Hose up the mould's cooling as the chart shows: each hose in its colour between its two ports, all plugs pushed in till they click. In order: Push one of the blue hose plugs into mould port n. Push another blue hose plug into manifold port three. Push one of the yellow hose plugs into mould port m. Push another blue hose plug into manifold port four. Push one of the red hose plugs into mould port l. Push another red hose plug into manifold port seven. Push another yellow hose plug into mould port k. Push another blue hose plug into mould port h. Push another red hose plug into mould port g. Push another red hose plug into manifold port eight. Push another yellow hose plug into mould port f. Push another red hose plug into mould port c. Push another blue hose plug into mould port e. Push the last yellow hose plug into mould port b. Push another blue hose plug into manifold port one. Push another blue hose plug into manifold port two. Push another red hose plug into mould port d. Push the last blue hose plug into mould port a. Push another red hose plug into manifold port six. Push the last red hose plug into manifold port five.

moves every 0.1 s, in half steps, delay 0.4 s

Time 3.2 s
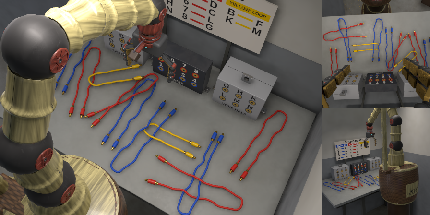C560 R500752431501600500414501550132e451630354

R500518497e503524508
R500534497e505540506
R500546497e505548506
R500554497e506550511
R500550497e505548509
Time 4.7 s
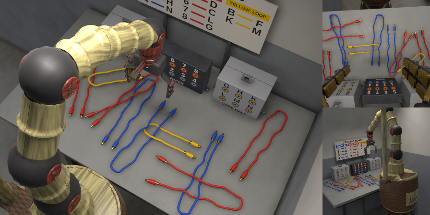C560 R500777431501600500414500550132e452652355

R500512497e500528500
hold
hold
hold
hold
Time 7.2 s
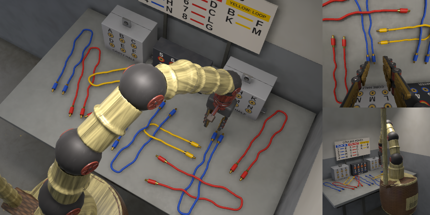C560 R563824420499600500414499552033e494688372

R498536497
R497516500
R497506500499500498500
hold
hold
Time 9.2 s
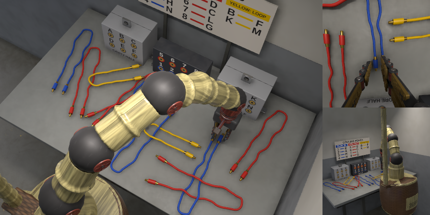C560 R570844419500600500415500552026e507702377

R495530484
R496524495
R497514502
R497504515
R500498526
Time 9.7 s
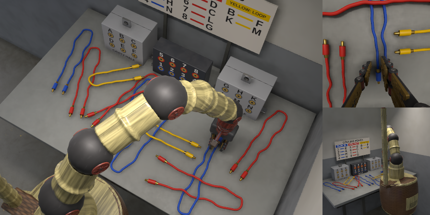C560 R567851410500600500414500550026e508703374

R506496531
R513496530
R514498527
R511496524
R507496515
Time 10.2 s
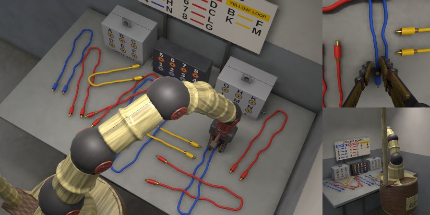C560 R567855412500600500413500550026e510706376

hold
hold
hold
R498500497
R498504497500500500474
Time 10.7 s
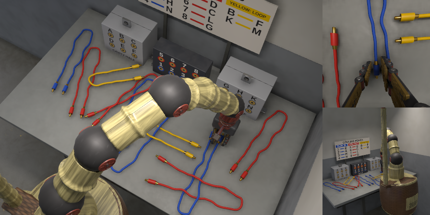C560 R571855419500600500414500550026e511709379

hold
hold
hold
hold
R494502499500498500500
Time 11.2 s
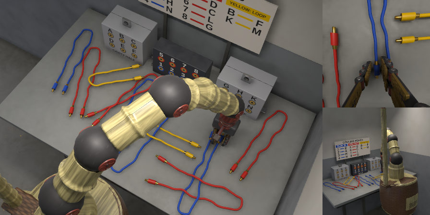C560 R571855419500600500413500550026e511709379

hold
R494500499500500500500
R494500499
hold
hold
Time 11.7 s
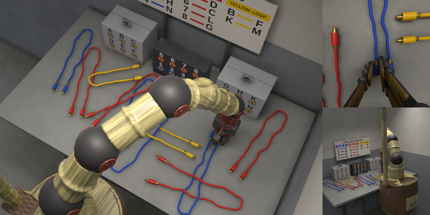C560 R571856418500600500414500550016e511709379

R496480501512500493500
R497458502526500488500
R508426507538500480500
R519412511541498478500
R546420523525498486500
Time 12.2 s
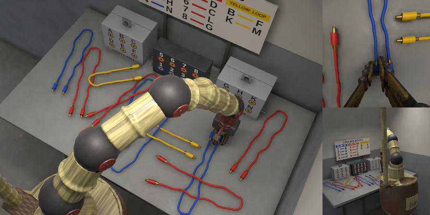C560 R571856419501600500413500550015e511709379

R565446535500496500500
R577480547477494513500
R577506547466496519500
R561524539467498516500
R537534532475498510500
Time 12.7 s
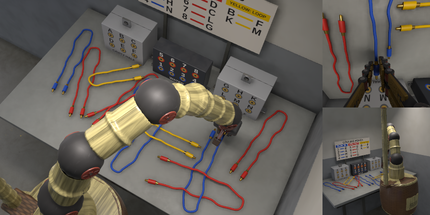C560 R575840421514596526413500549015e504697369

R517532525484500505500
R511518524491500502500
R508504519
R502500509
hold
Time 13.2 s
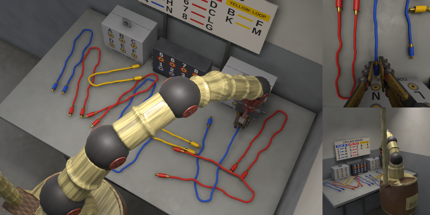C560 R592843431500600503411499546015e517715382

hold
hold
R510492513
R518490524502502499500
R518490526
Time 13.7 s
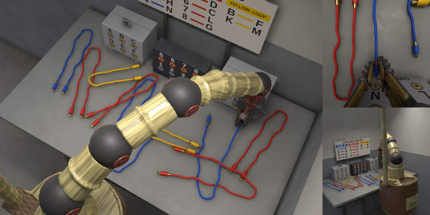C560 R594846435500600499411500546015e519721386

R508496517
R502496509
R502494506
R502494506
R502494506
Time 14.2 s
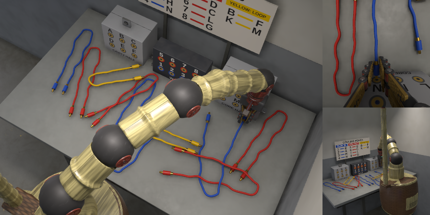C560 R597845439500600500412500547015e520724387

hold
hold
hold
R505494509
R508494517
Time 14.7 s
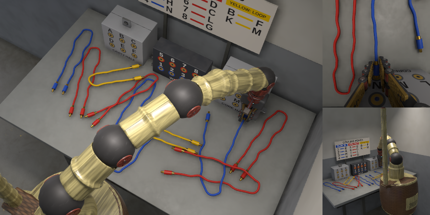C560 R598845441499600500412500547015e521726388

R514492525
R514490527
R515490526
R509490518
R505492506
R499494498
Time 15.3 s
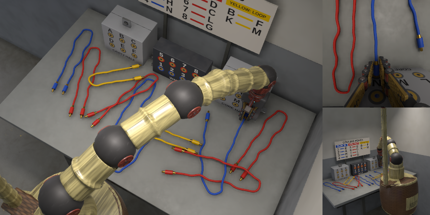C560 R599845442498600499412499547015e522729389

R498494497
hold
R499494498
hold
hold
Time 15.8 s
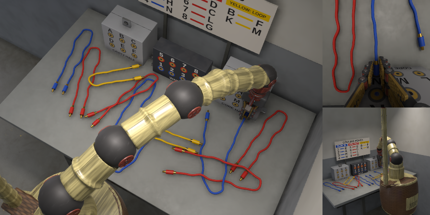C560 R599845443499600499412500547015e522730390

R499494498502500499511
hold
hold
hold
hold
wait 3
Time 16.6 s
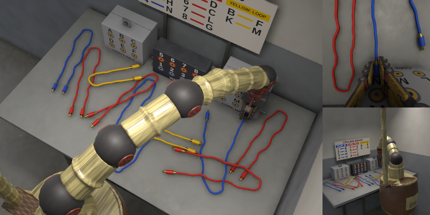C560 R599845443499600500412500547015e521728389

hold
R493474498498500501500
R491450495
R489414489499500498500
R482398474
R470402452
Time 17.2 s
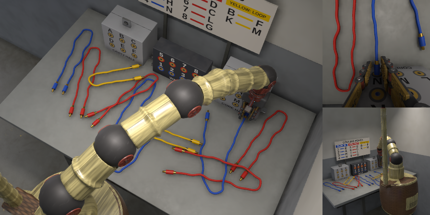C560 R599845443500600500412500547026e521728389

R456424428
R445456411
R439476406
R418496422
R404500448498504501500
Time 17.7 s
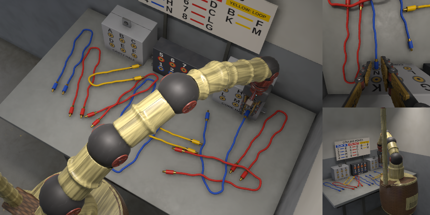C560 R596826438501600500412501547026e515713384

R391502486
R388502519498506501500
R389504543498506501500
R394506552498508501500
R396506556500506503500
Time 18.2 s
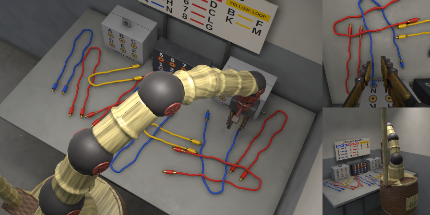C560 R578821418501600500412501548026e503694372

R395506554501506502500
R395504554501506502500
R396504556501506502500
R397506557501506502500
R406512558501506502500
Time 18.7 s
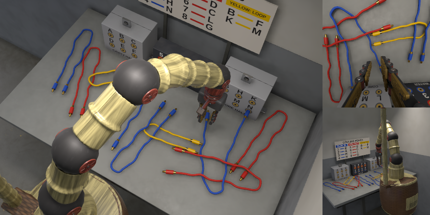C560 R554823427501600499415501552026e490687376

R433530554501504502500
R466552547501504502500
R489570529501502502500
R500572510
R500558497
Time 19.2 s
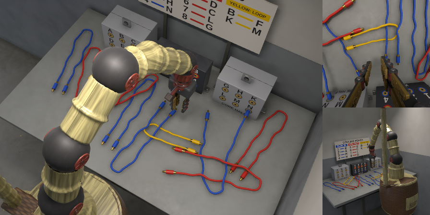C560 R528826441501600499418501557026e478685383

R501538494
R500516497
hold
hold
hold
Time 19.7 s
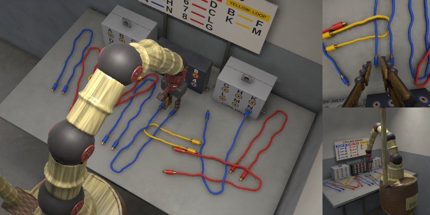C560 R522842450500600499419501558026e481695393

hold
R500498497
R503498498
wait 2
R500498497
hold
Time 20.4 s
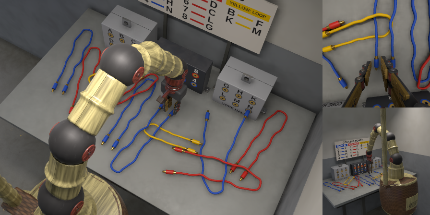C560 R522844450500600500419500558026e481696393

hold
R498508497500502500500
R495522497500506500500
R494536495500506500500
R496538495
R499534496500502500500
R500526497
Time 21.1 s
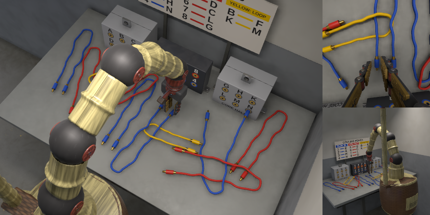C560 R522846449500600500419500559026e482696394

R500516497
R498510497
R498504497
hold
hold
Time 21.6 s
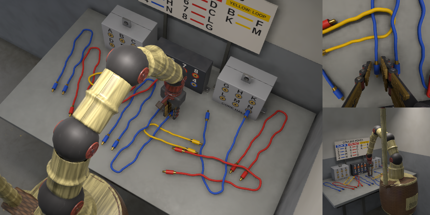C560 R522855449500600499421500561026e484702397

R500502497500500500490
R500502497500500500490
R499502498500500500490
hold
hold
hold
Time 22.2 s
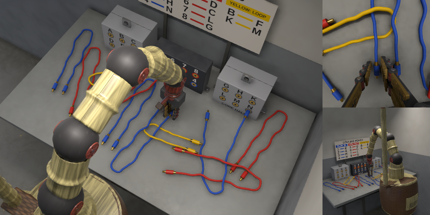C560 R521856449500600500421500561026e484703397

R501502494500500500480
hold
hold
R499500496
hold
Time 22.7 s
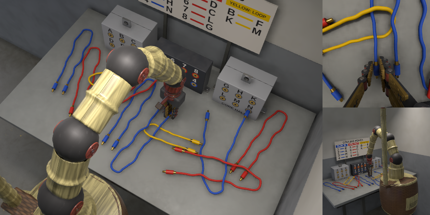C560 R521856449500600500421500561017e484703398

hold
R500476497511500491500
R500450500525500480500
R501414514536496472500
R502402532533492474500
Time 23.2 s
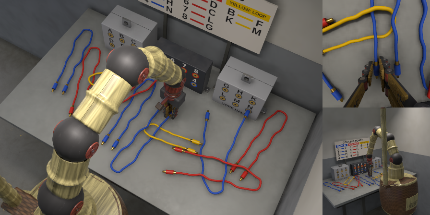C560 R521856449500600500421500561015e484703397

R506430566506484495500
R507478591475478517500
R513526589469480522500
R516548563481488512500
R513538533
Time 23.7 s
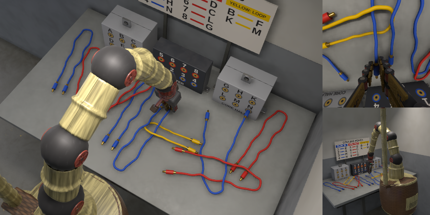C560 R522842452516596521419500559015e475690387

R510512520
R507498509
hold
hold
hold
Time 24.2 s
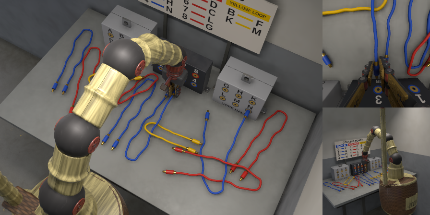C560 R525846470504600506413501549015e481702401

hold
hold
R507494515501500502500
R515492532501498502500
R516492533
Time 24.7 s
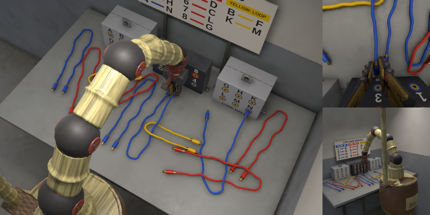C560 R526847472505600508413501549015e482704402

R513496523
R507496512
R506494508
R505496506
R505498506
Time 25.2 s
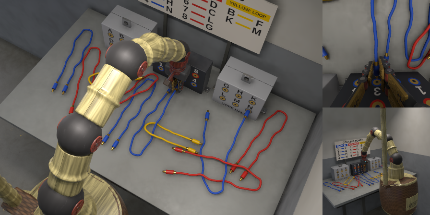C560 R528846477504600508412500548015e483706405

R505496506
R504496505
R504496505
hold
hold
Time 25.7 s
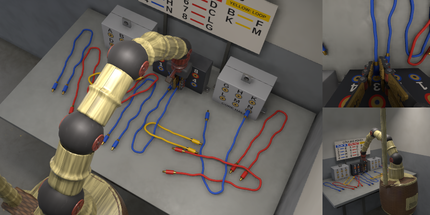C560 R529846479504600508412500548015e484708406

R506496508
R509494515
R514492525
R515490526
R515490526
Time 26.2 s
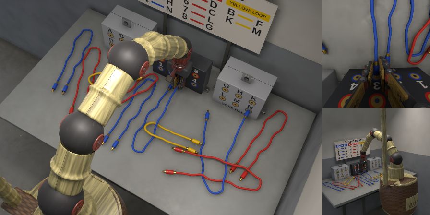C560 R530846480504600508412500548015e484709406

R512490519
R506494508
R500496500
R500496497
R500496497
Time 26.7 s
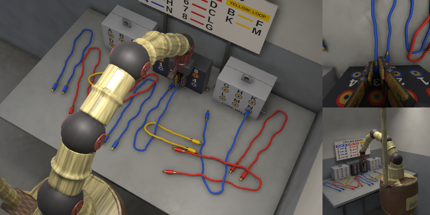C560 R531846482503600506412500548015e485712409

hold
hold
R499496498502500499511
hold
hold
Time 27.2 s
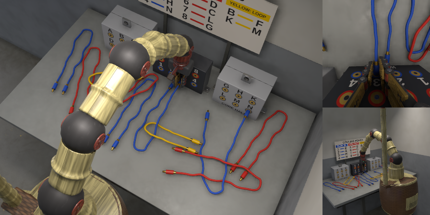C560 R531846482504600508412500548015e485710408

hold
hold
hold
hold
hold
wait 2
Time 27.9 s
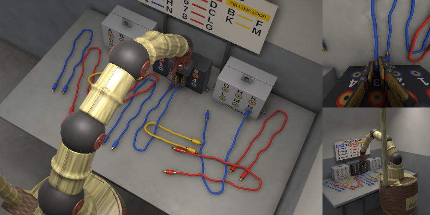C560 R531846482504600508412500548015e485710407

R501476494
R500450490
R496416482500500500500
R488400471
R477402454
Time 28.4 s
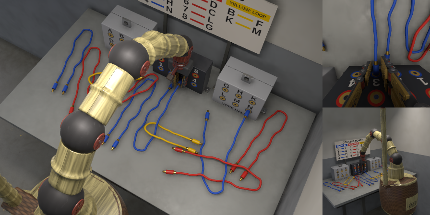C560 R531846482504600508412500548026e484710407

R465420436
R455450416
R452474403498504501500
R464494391497520502500
R485500390497538502500
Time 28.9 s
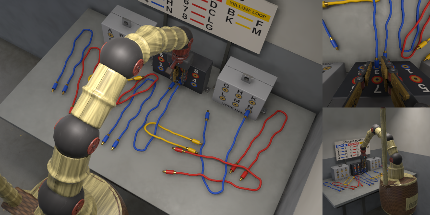C560 R528828477505600509412500548026e479697398

R516504391495560504500
R540508398494578505500
R561508409495588506500
R568510419495592506500
R572514423497592505500
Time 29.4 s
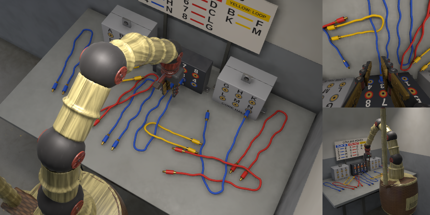C560 R519821453505600508419500559026e472683383

R571522425497592505500
R566540428498586504500
R558558437498576504500
R536568459498552501500
R518568478500526500500
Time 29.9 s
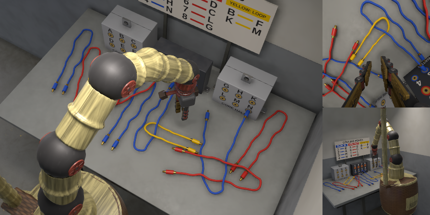C560 R533824431503600502479499598026e479682375

R504554492500508497500
R498538497
R498516501
R497504500500500500500
hold
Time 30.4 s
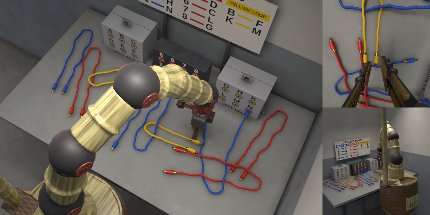C560 R546839418499600500533500594026e492691375

hold
hold
hold
hold
R496496501
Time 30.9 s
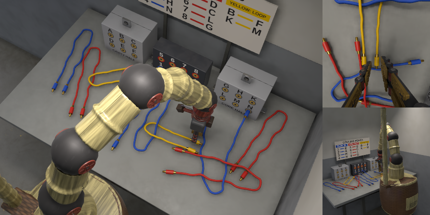C560 R546844418500600500534500594026e494694376

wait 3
R496510501500504500500
R492524503500510500500
R490536503500512500500
R492538503499508498500
R494536499499504498500
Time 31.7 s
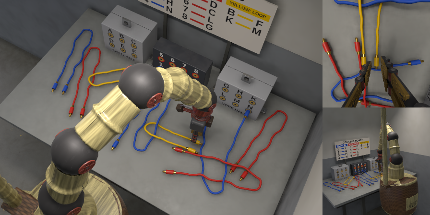C560 R545844419500600500534500594026e494694377

R494530499
R497518500502502499500
R497510500
R499504498
R499504498
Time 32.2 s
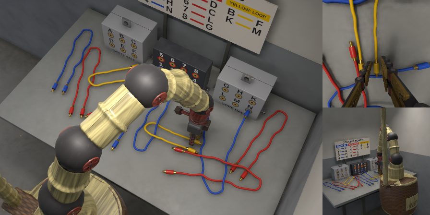C560 R544853419500600499541501591026e496699380

hold
R499504498498500501490
R499504498500500500490
R499504498500500500490
hold
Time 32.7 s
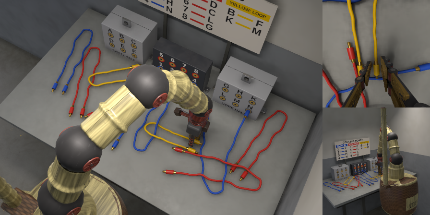C560 R544856420500600500541500591026e497701381

R498504497498500501478
hold
hold
hold
hold
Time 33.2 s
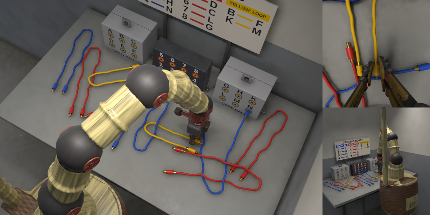C560 R544856420501600500541500591016e497701381

hold
hold
hold
R498476497495500494500
R500446497491500482500
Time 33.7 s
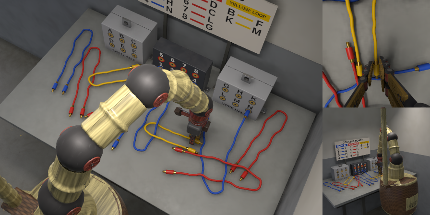C560 R544856420501600500541500591015e497701381

R503408500487498470500
R503386500485494464500
R516376508484480460500
R532384515485462461500
R551410526491440469500
R564438534497426477500
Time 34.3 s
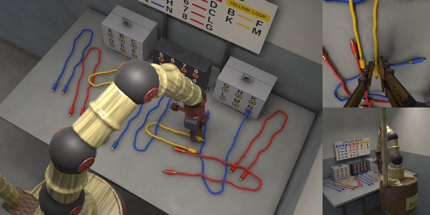C560 R545847420511599495541500591015e490695380

R569464533500420487500
R563478532502420493500
R551490526502434499500
R538496519502452499500
R528498513500464500500
